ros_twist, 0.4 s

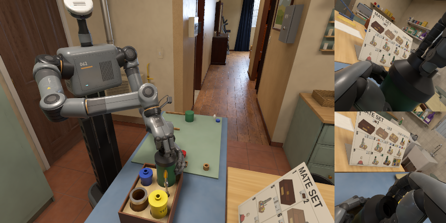R 684 -22 215, 1 1 -100, 94 -33 0, 42, tips 15 18 123, 26 76 125, 6 77 124, -14 43 56. L 682 -15 116, 32 -88 -35, -94 -34 0, 70, tips 17 -3 124, 28 -90 125, 6 -89 125, -14 -43 56. Base. Camera 1106 -379 663, -66 59 -46, 68 73 -4

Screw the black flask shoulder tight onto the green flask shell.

right_twist: {linear: {x: 0.001, y: -0.001, z: 0.000}, angular: {x: 0.00, y: 0.00, z: -0.01}}
right_gripper: {position: 0.027}
right_thumb: {thumb_x: 0.003, thumb_y: -0.001, thumb_z: -0.002}
right_index: {index_x: 0.000, index_y: 0.000, index_z: 0.000}
right_middle: {middle_x: 0.000, middle_y: -0.003, middle_z: -0.002}
right_ring: {ring_x: 0.000, ring_y: 0.000, ring_z: 0.000}
left_twist: {linear: {x: 0.000, y: 0.000, z: 0.000}, angular: {x: 0.00, y: 0.00, z: 0.00}}
left_gripper: {position: 0.056}
left_thumb: {thumb_x: 0.000, thumb_y: 0.000, thumb_z: 0.000}
left_index: {index_x: 0.000, index_y: 0.000, index_z: 0.000}
left_middle: {middle_x: 0.000, middle_y: 0.000, middle_z: 0.000}
left_ring: {ring_x: 0.000, ring_y: 0.000, ring_z: 0.000}
cmd_vel: {linear: {x: 0.000, y: 0.000}, angular: {z: 0.000}}
